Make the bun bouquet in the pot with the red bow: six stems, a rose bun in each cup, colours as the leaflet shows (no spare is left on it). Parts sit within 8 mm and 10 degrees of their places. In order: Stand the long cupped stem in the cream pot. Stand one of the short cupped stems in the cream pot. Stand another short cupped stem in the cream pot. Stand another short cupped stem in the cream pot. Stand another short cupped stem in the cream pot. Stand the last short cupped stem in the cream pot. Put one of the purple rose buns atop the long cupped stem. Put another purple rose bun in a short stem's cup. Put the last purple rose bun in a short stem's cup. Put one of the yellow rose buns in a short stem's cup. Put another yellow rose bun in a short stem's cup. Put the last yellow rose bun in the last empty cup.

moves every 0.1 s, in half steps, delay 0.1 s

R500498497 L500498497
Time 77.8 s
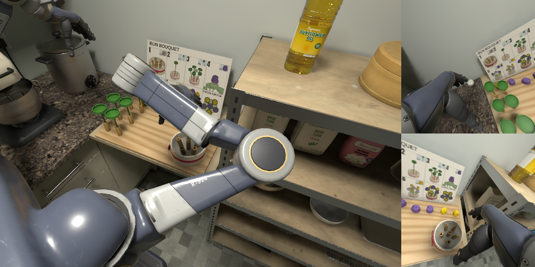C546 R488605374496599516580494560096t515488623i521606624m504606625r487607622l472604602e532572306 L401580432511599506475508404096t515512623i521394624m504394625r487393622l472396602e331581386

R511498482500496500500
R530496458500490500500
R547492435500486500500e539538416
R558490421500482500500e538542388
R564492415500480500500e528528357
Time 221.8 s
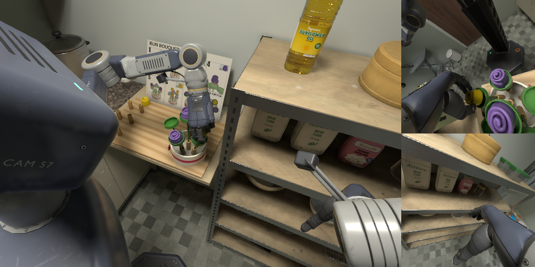C546 R571601295497599517586493551096t515488623i521606624m504606625r487607622l472604602e564589204 L507621370522595521503477597031t514475625i524429625m506429625r490458559l478460553e428585399

L495520507t501496499
L495514504t500499500i500501500m500501500
L496506501t500501500i500499500m500499500
Lt500502500i499497500m500497500
L497500500t500503500i499496500m500496500
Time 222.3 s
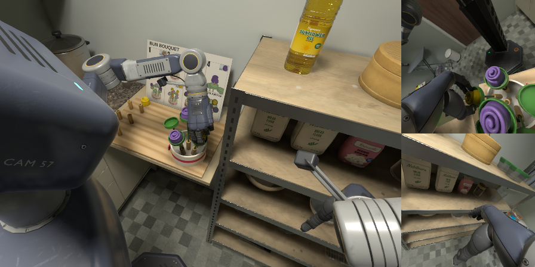C546 R571601295497599517586493551096t515488623i521606624m504606625r487607622l472604602e564589204 L506625371522595522503477597034t514477625i524428625m506428625r490458559l478460553e427587399

Lt500504500i500495500m500495500
Lt500507500i500496500m500496500r500500502l500501502
Lm500497500l501502503
Lt501503500i500499500l501502503
L499496498t501503500i500498500m500497500r500500502l501501502e500494500
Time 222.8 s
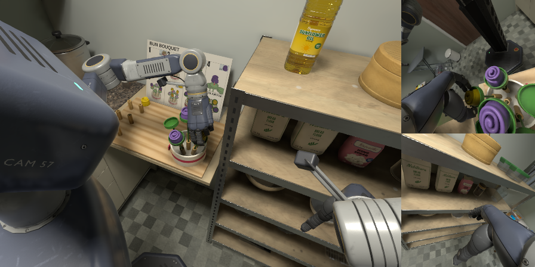C546 R571601295497599517586493551096t515488623i521606624m504606625r487607622l472604602e564589204 L506625371522595522503477597047t514484625i523422625m506422625r490458561l479462556e427587399

L502480496l500500502e507482499
L506466495499498498500t500503500i500497500m500497500r500500502e507478499
L508460503499496498500r500500502
L510462521496492498500r500500502l501500501
L512466551493484498500l501500501
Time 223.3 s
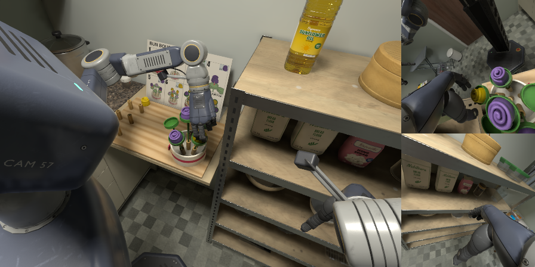C546 R571601295497599517586493551096t515488623i521606624m504606625r487607622l472604602e564589204 L508617373522595521500479598053t515487625i523419625m507419625r490458564l479462558e428582398

L513472579490478495500r500501501
L509492596490474495500r500501501l500499501e492504499
L505512601490472495500e493512501
L502524601490470495500r500501501e493520501
L500534598490470495500e496526501
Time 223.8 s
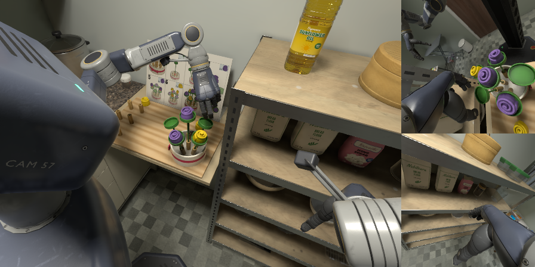C546 R571601295498599517586493551096t515488623i521606624m504606625r487607622l472604602e564589204 L511616398521596517475489596053t515487625i523419625m507419625r490459565l479461559e427585398

L497550592493472495500e498534501
L495564580493472495500e496534501
L490578564495472497500
L485588550495474497500
L483594538496476495500
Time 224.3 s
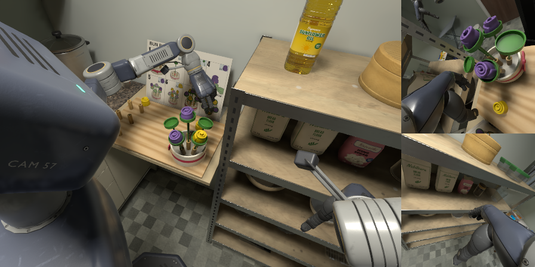C546 R571601295497599517586493551096t515488623i521606624m504606625r487607622l472604602e565589204 L510633418521597515452497588053t515487625i523419625m507419625r490460566l479461560e425593399

L481594530497478497500e479548491
L484580519499484498500
L488558508499490498500
L493532501
hold
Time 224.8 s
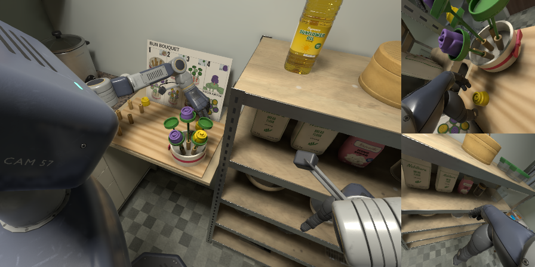C546 R571601295498599517586493551096t515488623i521606624m504606625r487607622l472604602e564589204 L506655424520597515439500579053t515487625i523419625m507419625r490460566l479461560e420607396

hold
hold
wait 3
L500512497t500497500i500501500m500502500
L500526497502500499500t500494499i500503500m500503499r500500498l500500498
L502530496t500498500i500501500m500501500r500499500l501500500
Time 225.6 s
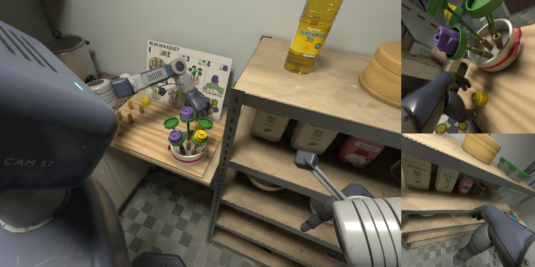C546 R571601295497599517586493551096t515488623i521606624m504606625r487607622l472604602e564589204 L506657424520597516439500579051t515486625i523420625m506420625r490460566l479461559e420608396

L500526497t500496500i500503500m500503500r500500499l500500499
L500516497t500494500i500507500m500507500r500500501l500500501
L499508498t500490500i500512500m500512500
Lt500497500i500501500m500501500
Lt500496499i500501499m500500499r500500498l500500498
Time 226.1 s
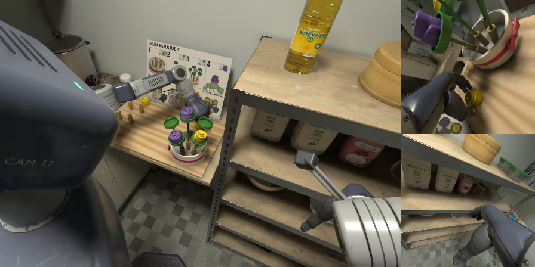C546 R571601295497599517586493551096t515488623i521606624m504606625r487607622l472604602e564589204 L507662424521597516439500579036t515479624i524427626m506428625r490460566l479461559e421611395

Lt501495499r500500497l501500497
Lt501494499i500504500m500503500r500500497
Li500505500r500500497l501499498
L499496498m500503500r500500497l500500498
L499484498l500500498
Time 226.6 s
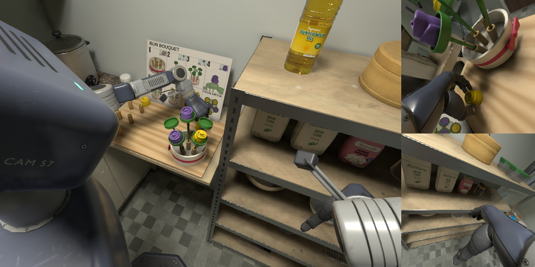C546 R571601295497599517586493551096t515488623i521606624m504606625r487607622l472604602e564589204 L507662424521597516439500579034t515477624i524427625m507428625r490460562l479460556e421611395

L499470498r500499498l500499498e500480506
L499466498
L499470498
L499482498
hold
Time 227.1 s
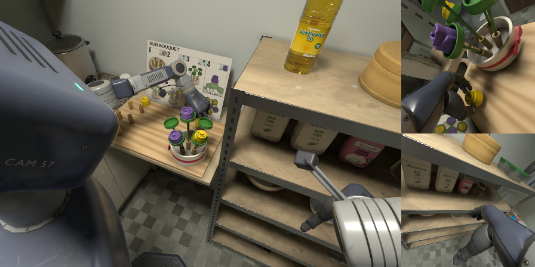C546 R571601295497599517586493551096t515488623i521606624m504606625r487607622l472604602e564589204 L507655424521596516439500579034t515477624i524428625m507429625r490459559l479459554e420607396

hold
L487476506499504498500
L472450514498506494500
L456434517495508491500e479472500
L443426517494510490500
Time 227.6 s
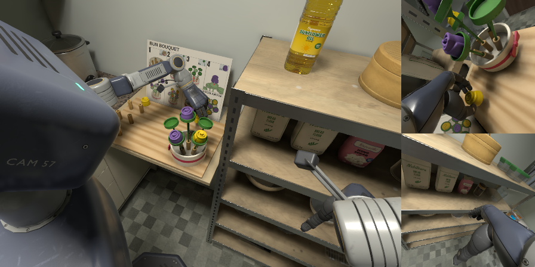C546 R571601295497599517586493551096t515488623i521606624m504606625r487607622l472604602e564589204 L503648426524596514442503581033t515477624i524428625m507429625r490459559l479459554e417604396

L437422510497510490500
L435424495498510489500
L437430473498512489500e449484486
L440438454498512489500
L446446438498512489500
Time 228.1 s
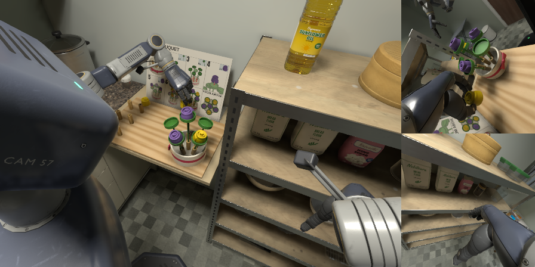C546 R571601295497599517586493551096t515488623i521606624m504606625r487607622l472604602e564589204 L488630425534594509450510586033t515476624i524428625m507429625r490459559l479459554e407599394

L452454426498512489500e445512473
L462462416499512490500e443510467
L470470410499512490500e451514468
L478482410499512490500e460522469
L486492417501510492500e467526471
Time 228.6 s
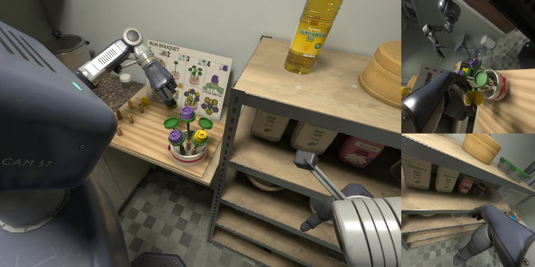C546 R571601295497599517586493551096t515488623i521606624m504606625r487607622l472604602e565589204 L476617402546589504463515591032t515476624i524428625m507429625r490459559l479459554e389603384

L496506440500508494500e479526479
L503516466499504496500t501495499m500503499
L503514485
L500504494
hold
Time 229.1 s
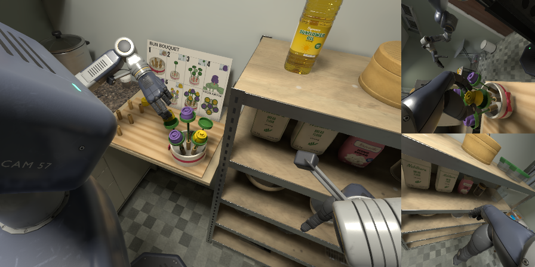C546 R571601295497599517586493551096t515488623i521606624m504606625r487607622l472604602e565589204 L475619391549587502467517593032t516476624i524428625m507430625r490459559l479459554e386608380

hold
hold
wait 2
L501510502498502501500
L504520502497502503500
L507524499
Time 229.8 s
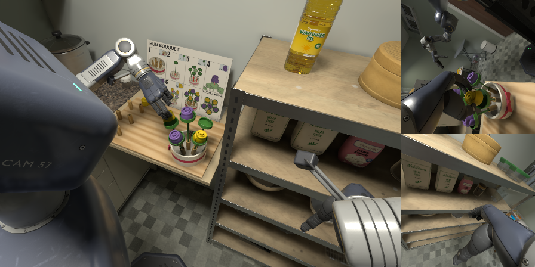C546 R571601295498599517586493551096t515488623i521606624m504606625r487607622l472604602e565589204 L476621391549587500468517593031t516476624i524428625m507430625r490459559l479459554e387609381

L507522496t500497500m500501500
L503514495t500499500i500501500
L500506497t500501500i500499500m500499500
Lt500502500i500497500m500498500
Lt500503500i500496500m500496500
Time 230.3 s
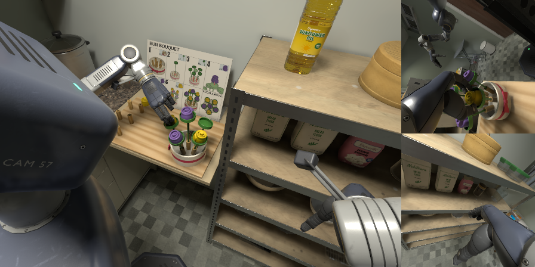C546 R571601295497599517586493551096t515488623i521606624m504606625r487607622l472604602e565589204 L477625391548588500468518593034t516477624i524428625m507429625r490459559l479459554e388611381

Lt500504500i500495500m500495500
Lt500505500m500495500r500500502l500501502
Lt500504500l500502503
L499496498t500504500i500498500m500497500
L494482500t500504500i500498500m500497500r500500502l501501503e497484503
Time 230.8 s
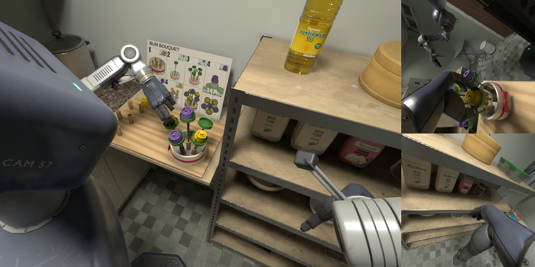C546 R571601295497599517586493551096t515488623i521606624m504606625r487607622l472604602e565589204 L477625391548588500468518593045t515483624i524422625m507423625r490459561l478461556e388611381

L487468503500498500500t500504500i500497500m500497500e495476504
L481470514501494502500r500500502e493478501
L474478525500490503500r500500502l500500501e489484496
L462488548500484503500t500501500e485486492
L451498569501476504500r500500502l500499501e482488489
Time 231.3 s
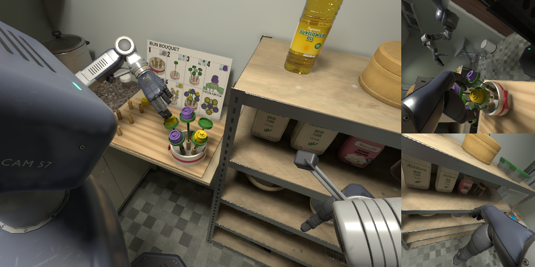C546 R571602295497599517586493551096t515488623i521606624m504606625r487607622l472604602e565589204 L473619396547588503462517591053t515487624i524419625m507419625r490459564l479462559e385606380

L447514580502472506500e483494486
L450530583504470505500r500501501e487500488
L453540583505468506500e490506488
L454544582504466507500e493506492
L456544580504468507500e497504497
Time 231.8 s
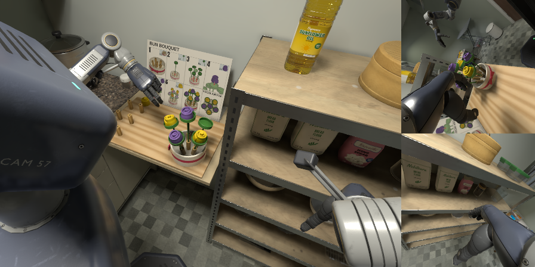C546 R571601295498599517586493551096t515488623i521606624m504606625r487607622l472604602e565589204 L459626419540590517438513577053t515487624i524419625m507419625r490460566l479461559e381606377

L456546580504468507500e501502502
L457546582505468506500e503504500
L459546581505468506500e507504505
L459546581505468506500e511502509
L459546581505468506500
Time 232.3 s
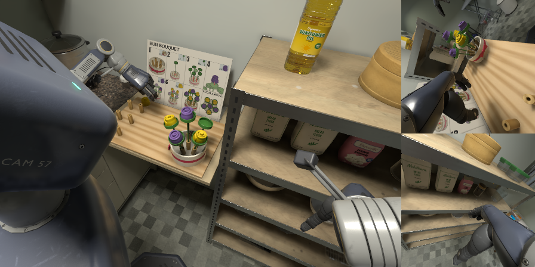C546 R570601295498599517586493551096t515488623i521606624m504606625r487607622l472604602e565589204 L447639443527591530417507555053t515487624i524419625m507419625r490460566l479461559e383607378

L459548581504468507500
L462550575504470507500
L470548557505476506500
L480540535505484503500
L492522515e507504505
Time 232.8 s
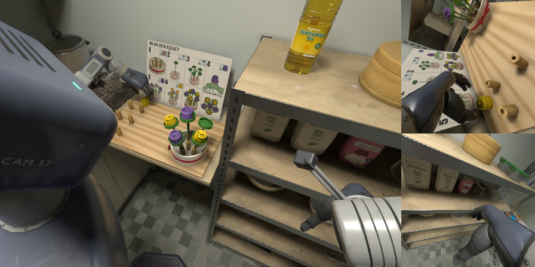C546 R571601295498599517586493551096t515488623i521606624m504606625r487607622l472604602e565589204 L436653463513592538405500532053t515487624i524419625m507419625r490460566l479461559e389610382

Le501494504
hold
L500496497500500500500
hold
hold
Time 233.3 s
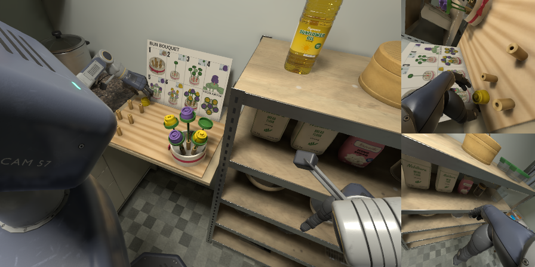C546 R570601295498599517586493551096t515488623i521606624m504606625r487607622l472604602e564589204 L436655464512591539405500530053t515487624i524419625m507419625r490460566l479461559e389609382

hold
hold
hold
L502496496
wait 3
L502514499t500497500i500501500m499501500
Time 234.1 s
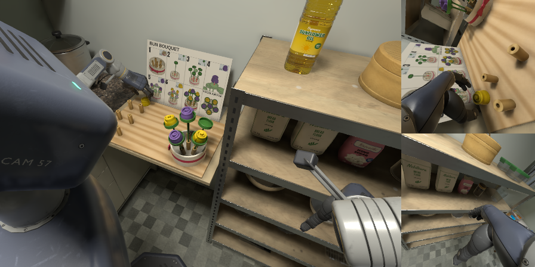C546 R571601295498599517586493551096t515488623i521606624m504606625r487607622l472604602e565589204 L436654464512591539405500530053t515487624i524419625m507419625r490460566l479461559e389609382

L503528500t500493500i499503500m499503500r500499498l500500498
L503530500t500498500i500501500m500501500r499500500l500501500
L503526500t500496500i500503500m500503500r500500499l500500499
L502516499t500494500i500507500m500507500r500500501l500500501
L500506497t500490500i500512500m500512500
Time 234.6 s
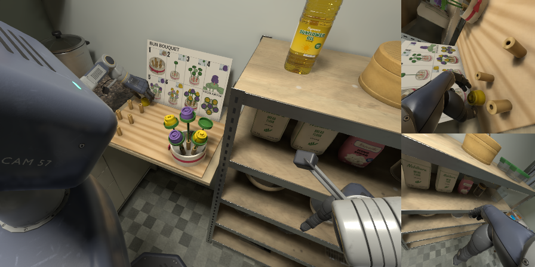C546 R571601295498599517586493551096t515488623i521606624m504606625r487607622l472604602e565589204 L437661465512591539405500530045t515482624i524422625m506422625r490460565l479461559e391612382

Lt500497500i500502500m500501500
Lt500496499i500501499m500500499r500500497l500500498
Lt500492499i499503499m500502499l501500497
L499500498t500493499i499505499r500500497
Lr500500497l501499498
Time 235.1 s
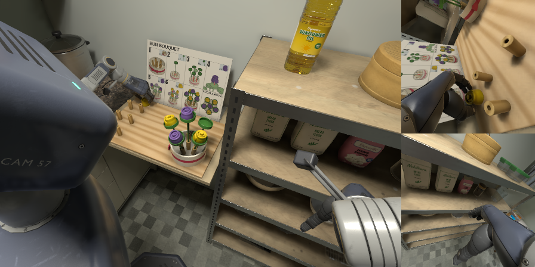C546 R571601295498599517586493551096t515488623i521606624m504606625r487607622l472604602e565589204 L437662465512591539405500530035t515477624i524427625m506428625r490460563l479461557e391612382

L500496497t501495499l500499498
L500484497r500499498
L499470498l500499498
L499466498
L499468496r499499499
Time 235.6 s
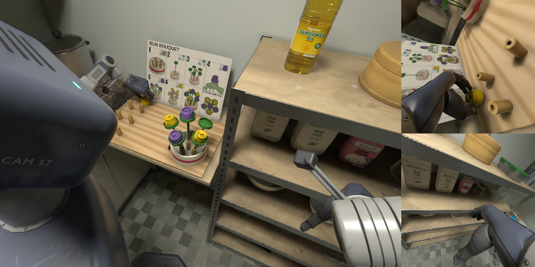C546 R571601295498599517586493551096t515488623i521606624m504606625r487607622l472604602e565589204 L437659465512591539405500530033t515477624i523428625m506429625r490459560l479460554e390611382

L499480496
hold
hold
hold
hold
L517482486500502500500
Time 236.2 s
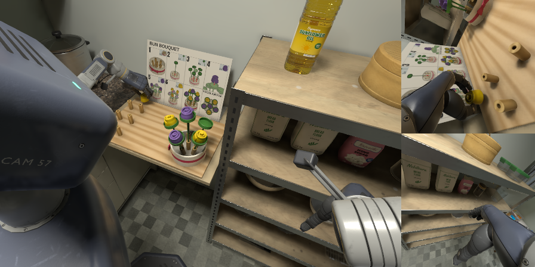C546 R571601295498599517586493551096t515488623i521606624m504606625r487607622l472604602e565589204 L437655465512591539405500530033t515476624i523428625m506429625r490458559l479459553e390610382

L535464470498506501500e489486496
L553452454497510505500e487476498
L566446445495512507500e493474501
L574444439495514507500e500474506
L576444438497514505500e506474510
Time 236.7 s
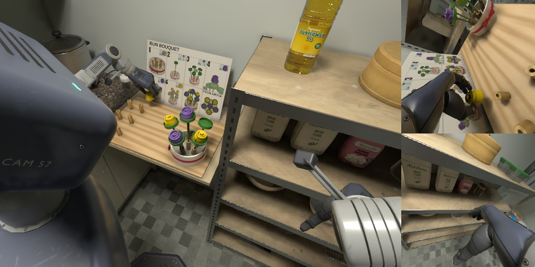C546 R570601295498599517586493551096t515488623i521606624m504606625r487607622l472604602e565589204 L450644454511593535407497538032t515476624i523428625m506429625r490458559l479459553e387604382

L577444439497514505500e512472514
L574446439495514507500e521468521
L576446438495514507500e525464523
L577444439497514505500e532464525
L576446438495514504500e539466527
